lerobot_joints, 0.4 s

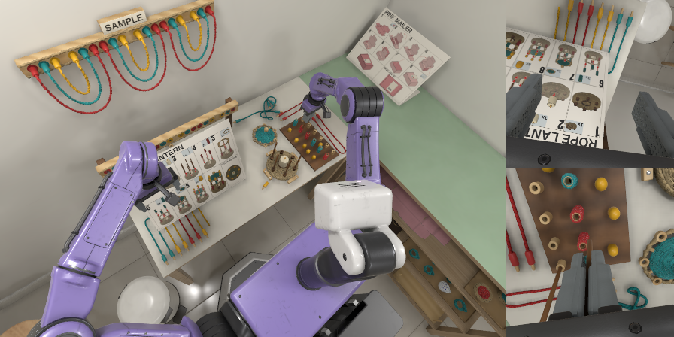R joints 134 24 -26 83 19 -54 -20, 487 -534 142, 0 -1 -100, 6 100 -1, 7. L joints 138 42 63 105 89 110 -161, 451 165 366, 0 0 -100, 0 100 0, 94. Torso joints 780. Base. Camera 121 182 1096, 30 -34 -89, -62 -78 9
{"right_j1.pos": 134.2, "right_j2.pos": 23.5, "right_j3.pos": -25.9, "right_j4.pos": 83.1, "right_j5.pos": 19.2, "right_j6.pos": -54.2, "right_j7.pos": -19.9, "right_grip.pos": 7, "left_j1.pos": 137.7, "left_j2.pos": 42.4, "left_j3.pos": 63.4, "left_j4.pos": 104.8, "left_j5.pos": 89.1, "left_j6.pos": 109.5, "left_j7.pos": -161.1, "left_grip.pos": 100, "t1.pos": 779.6, "forward.pos": 0.0, "left.pos": 0.0, "turn_left.pos": 0.0}

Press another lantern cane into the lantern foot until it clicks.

{"right_j1.pos": 141.8, "right_j2.pos": 9.8, "right_j3.pos": -20.5, "right_j4.pos": 104.9, "right_j5.pos": 19.6, "right_j6.pos": -42.4, "right_j7.pos": -14.5, "right_grip.pos": 0, "left_j1.pos": 137.7, "left_j2.pos": 42.4, "left_j3.pos": 63.4, "left_j4.pos": 104.8, "left_j5.pos": 89.1, "left_j6.pos": 109.5, "left_j7.pos": -161.1, "left_grip.pos": 100, "t1.pos": 779.6, "forward.pos": 0.0, "left.pos": 0.0, "turn_left.pos": 0.0}
